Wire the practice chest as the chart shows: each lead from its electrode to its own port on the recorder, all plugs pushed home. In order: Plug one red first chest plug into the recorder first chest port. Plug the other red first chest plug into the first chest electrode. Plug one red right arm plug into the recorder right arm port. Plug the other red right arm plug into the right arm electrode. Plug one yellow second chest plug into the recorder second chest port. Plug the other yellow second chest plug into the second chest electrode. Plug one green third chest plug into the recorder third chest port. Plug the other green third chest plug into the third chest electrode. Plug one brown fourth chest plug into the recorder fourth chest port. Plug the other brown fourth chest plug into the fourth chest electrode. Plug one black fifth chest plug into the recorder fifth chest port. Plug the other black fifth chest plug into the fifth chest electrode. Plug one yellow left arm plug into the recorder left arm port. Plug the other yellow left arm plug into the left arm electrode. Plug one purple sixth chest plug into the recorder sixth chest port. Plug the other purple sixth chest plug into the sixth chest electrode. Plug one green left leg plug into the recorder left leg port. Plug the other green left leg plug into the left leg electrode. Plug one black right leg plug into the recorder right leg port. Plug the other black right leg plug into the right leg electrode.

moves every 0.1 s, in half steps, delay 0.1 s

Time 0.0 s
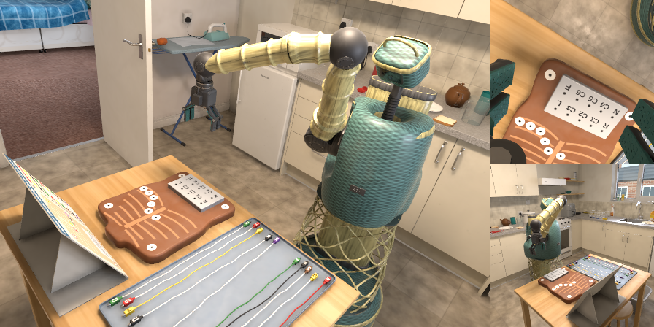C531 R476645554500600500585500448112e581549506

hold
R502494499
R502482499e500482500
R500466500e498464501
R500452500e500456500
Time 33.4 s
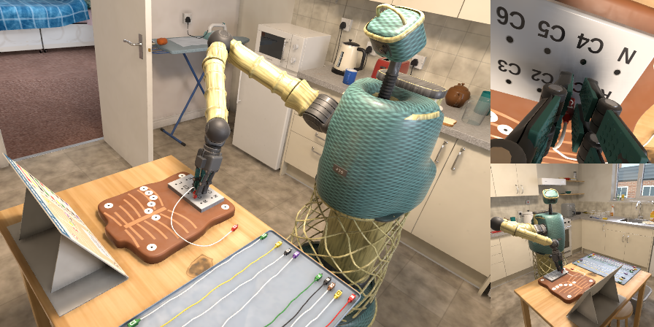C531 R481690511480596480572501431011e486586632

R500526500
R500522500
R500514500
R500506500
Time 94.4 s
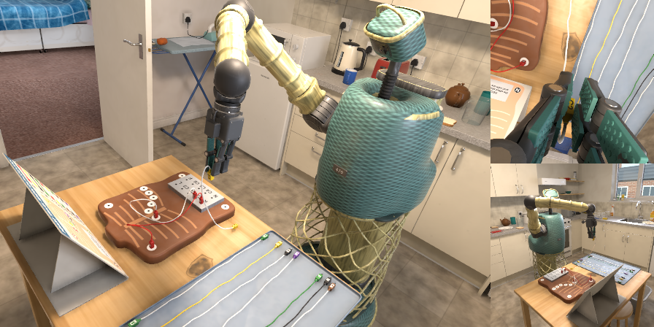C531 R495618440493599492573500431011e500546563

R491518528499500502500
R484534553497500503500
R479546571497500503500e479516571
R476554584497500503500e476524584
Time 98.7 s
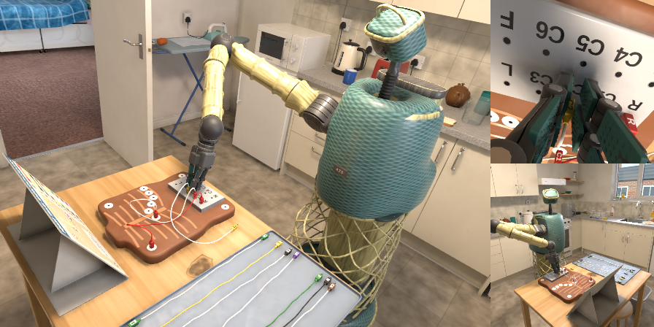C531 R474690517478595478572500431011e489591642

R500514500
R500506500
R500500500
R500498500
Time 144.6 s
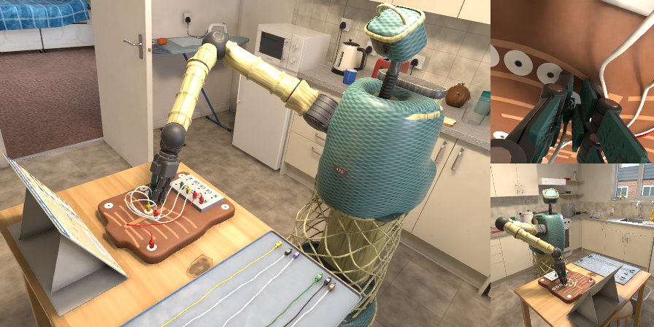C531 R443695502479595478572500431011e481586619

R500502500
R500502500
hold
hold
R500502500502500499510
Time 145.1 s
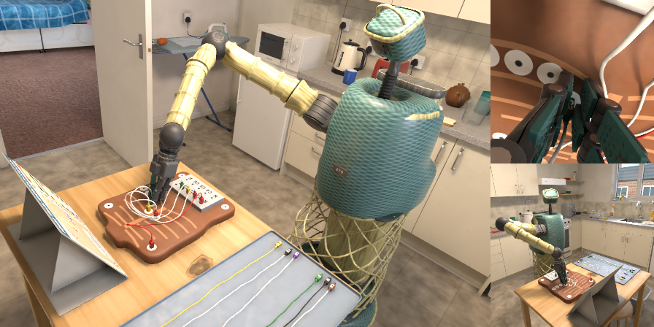C531 R443695502480596479572500431011e481585618

R500502500502500499508
hold
hold
R502492499
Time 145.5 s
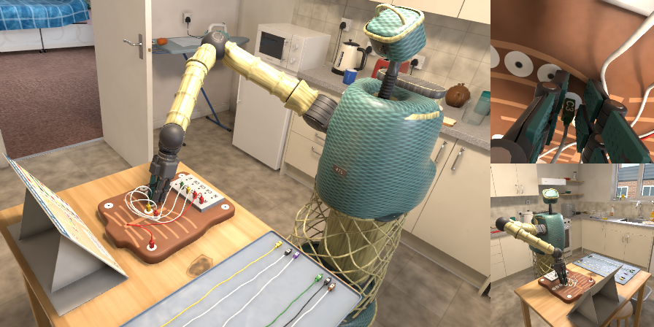C531 R443695502480596480572500431019e481585618

R502482501
R506462500501500498500
R510440499505500494500e511482509
R517424495508500491500e513474500
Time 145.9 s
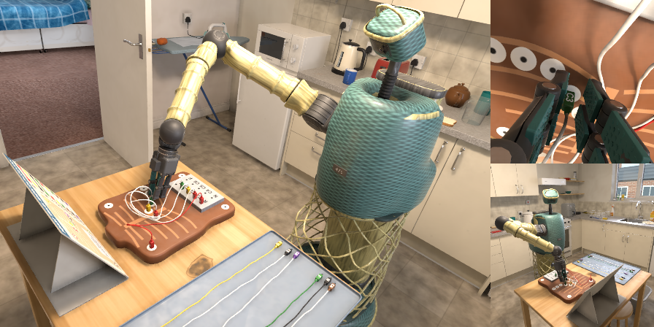C531 R444687502482597481572500431019e483582620

R524414489513500488500e512462484
R537422477516498485503e508456464
R555444467518498484500e503458445
R571470458518500484504e499464432
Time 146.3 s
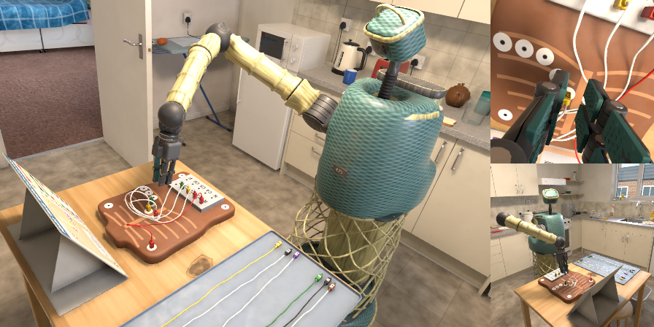C531 R454671497493600493573500431024e484574613

R586490450520500482500e497468418
R593502446520500482503e497474409
R595506445520500482500e497480409
R595506447518500482503e496486407
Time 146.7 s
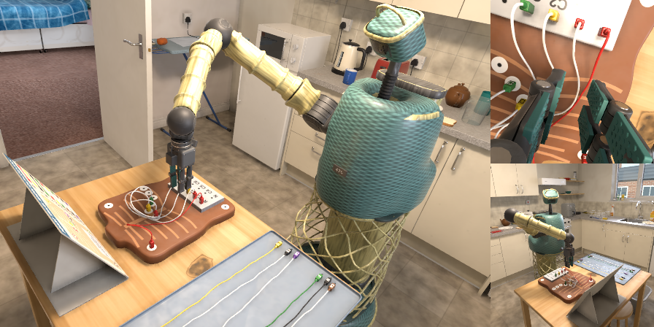C531 R474671486506600507573501431029e484568595

R595508447517500480500e498490407
R595508445517500480500e501494404
R595508445520500482503e503500403
R594508444518500482505e503506403
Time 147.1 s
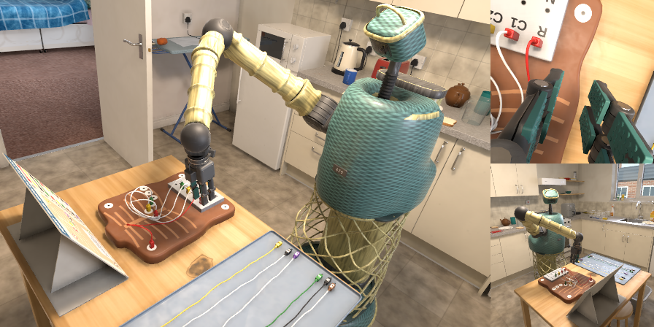C531 R492672476517597519573501431033e485566574

R593508446517500480500e504510405
R591508447517500480503e508514404
R592508444518500482500e509518404
R593510446518500482503e512524405
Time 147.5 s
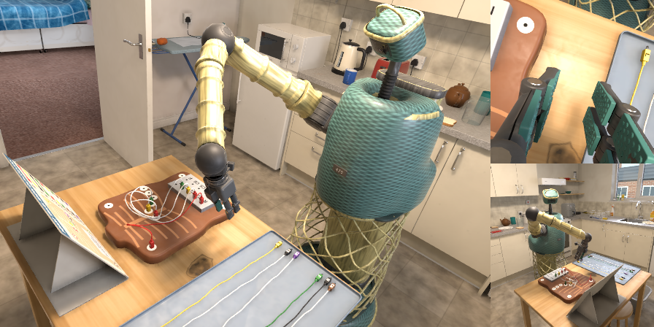C531 R512674465530590532573500431038e486569554

R593508446518500482500e514526406
R591510447518500482500e516532406
R591510447518500482500e517536408
R591512447518500482505e519540409
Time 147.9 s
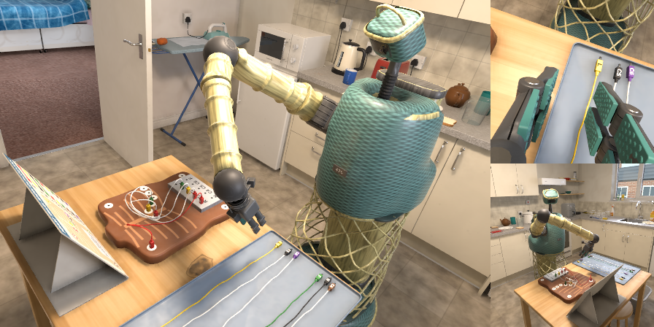C531 R532676453540580544573501432041e490575533

R592510444518500482500e524542410
R593510446518500482503e527546413
R593510446517500480500
R589512447518500482500
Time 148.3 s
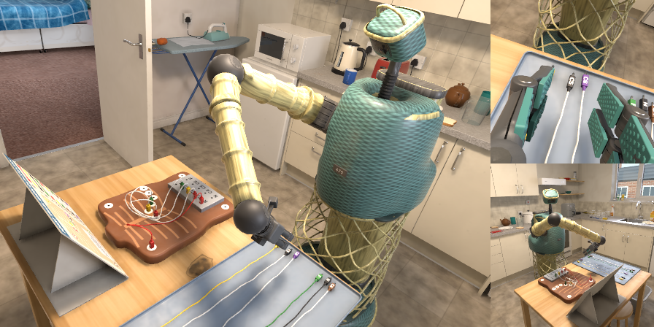C531 R552678441550567555574500432049e496584514

R591512447518502482503e536556417
R593512446518502482505e536562423
R591514447518500482500e540566424
R587514450518500482503e543566427
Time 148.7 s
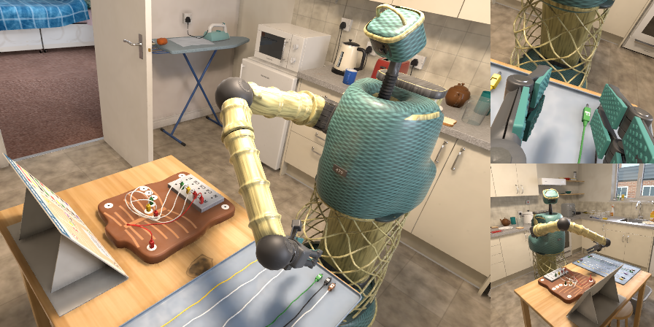C531 R574681428558550564574500433057e505597496

R584520453518500482500e545568433
R569528463518502482500e538574443
R548540478518502482500
R529542492516502485500
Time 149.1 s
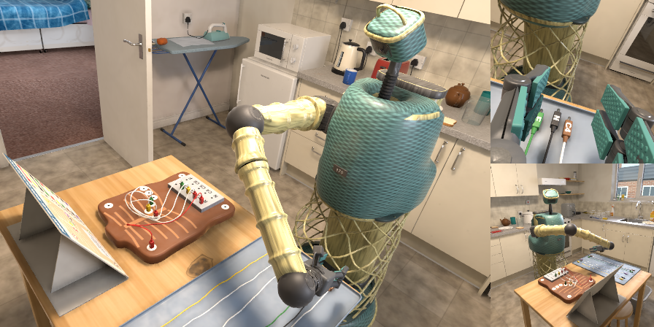C531 R587688421564533569574500432057e514612483

R515534500511500488500
R505522503507500494500
hold
hold
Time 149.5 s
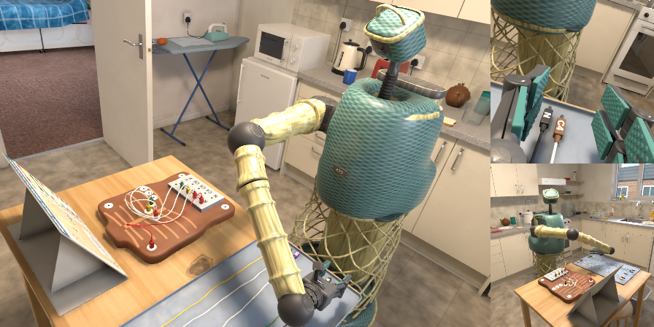C531 R588692421565528571574500432057e515620481

hold
R501500502500500500460
R500500500500500500460
R500500500500500500460
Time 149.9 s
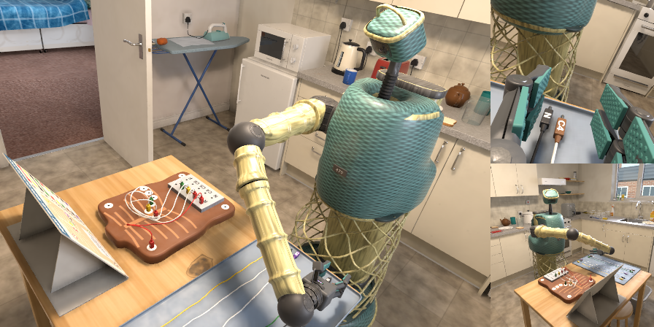C531 R588692421565528571574500432023e515620481

hold
hold
hold
R498504499
R494512495500502500500
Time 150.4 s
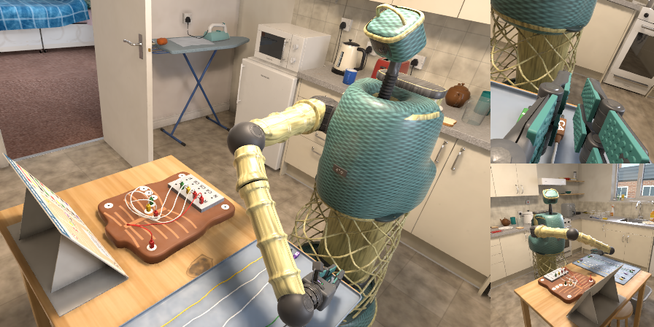C531 R588692421565528571574500432016e515620481

R491522492500504500500
R490530488500504500500
R491532490500504500500
R496530495e498528501
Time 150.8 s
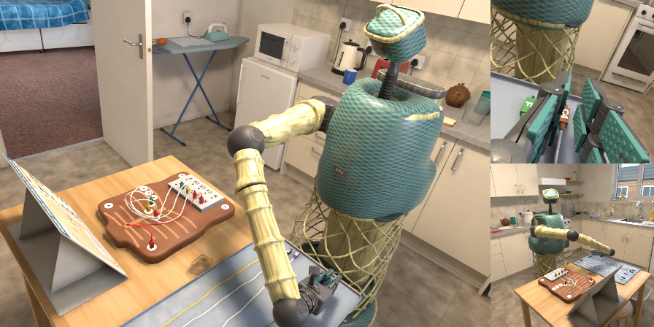C531 R586698419567527569572501430016e516624480

R499522498e498524501
R500516500e500514500
R503508503e499502502
R506504507e500496500
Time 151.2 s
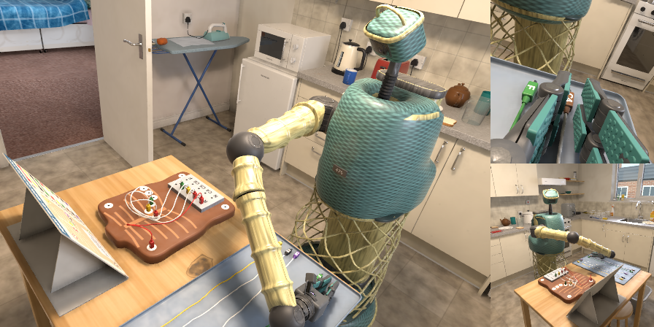C531 R586702419567527569571501430016e515628480

R509502510e499492502
R514500513e497494503
R512502513
R507506508
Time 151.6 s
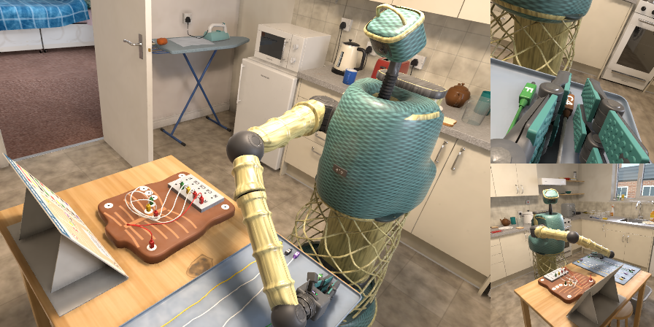C531 R588702421567528569571501430015e515627481

hold
R502504501500500500485
hold
hold
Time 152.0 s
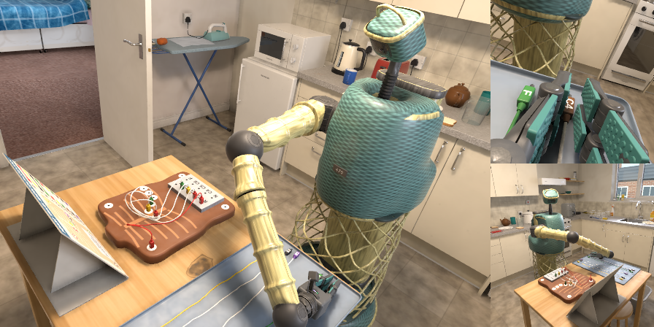C531 R588703422567527569571500430012e515627481

hold
hold
hold
R501492502
R501478502498500501500
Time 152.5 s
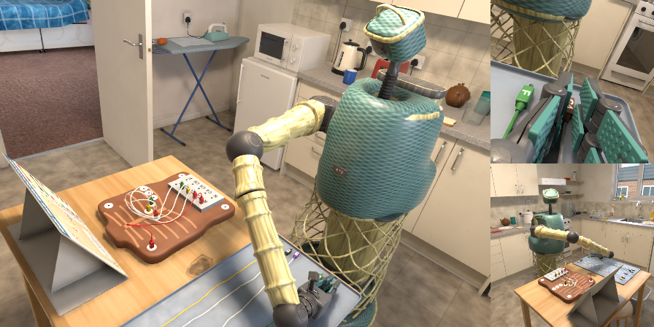C531 R589702422567527569571500430011e515627481

R500452500495500504500
R498428499492500509500e490434515
R498408499486500515500e490408522
R497396497480500518500e494388529
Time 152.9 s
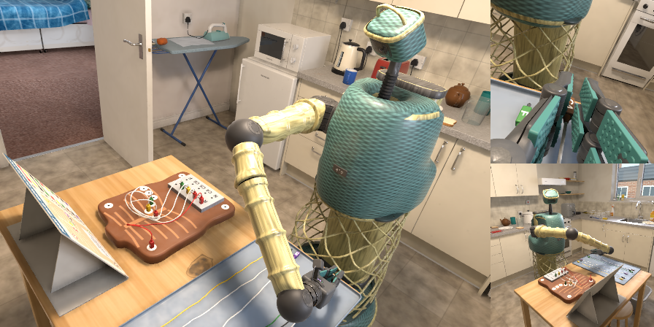C531 R588688422565536567571500430011e513613484

R497390497477500521500e503378530
R498390499478500523500e510374535
R498388499478500523500e516376539
R499390498476498524500e521382542
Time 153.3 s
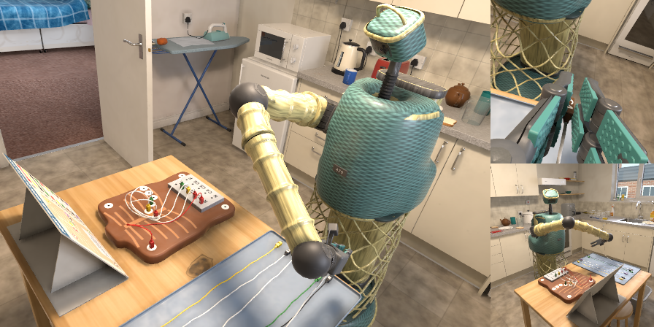C531 R588662421556560557572500430011e515585492

R500392500476498524500e525388545
R500392500478500523500e528392548
R498396499476500524500e533396551
R497400497476500524500e538402551
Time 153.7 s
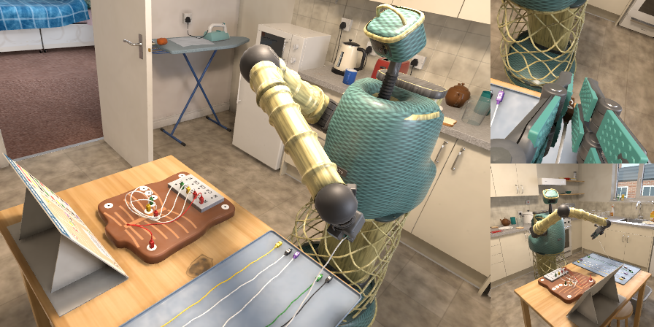C531 R587641421545576546572500430011e521562502

R496406495474500526500e540408551
R494410493474498526500e540414553
R491414492474498526500e542422550
R486418487474500524500e543430548
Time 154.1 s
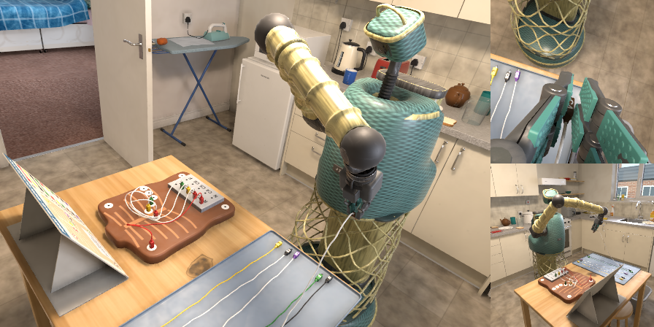C531 R586622420528591530572500431011e529543513

R476422476476500524500e541444540
R465424464477500521500e535458527
R456428457481500520500e530470516
R454432455482500518500
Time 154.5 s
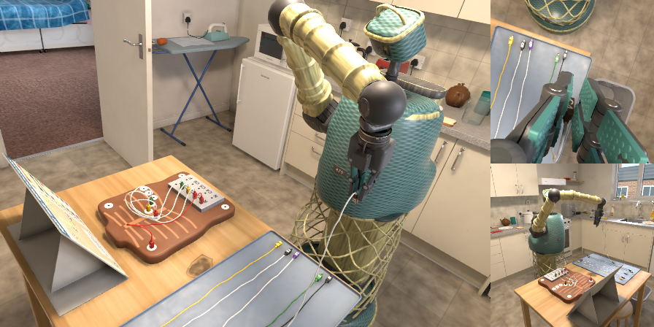C531 R579605413513598514572500431011e537533520

R457440458484500515500
R462448463486500515500
R474464474491500511500
R485480486493500506500
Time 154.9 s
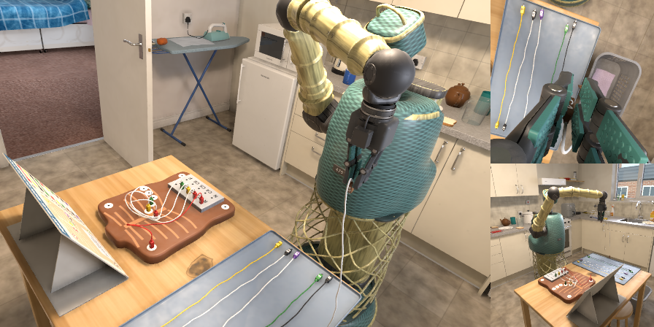C531 R571593405503600504572500431011e542530520

R494492493
hold
hold
hold
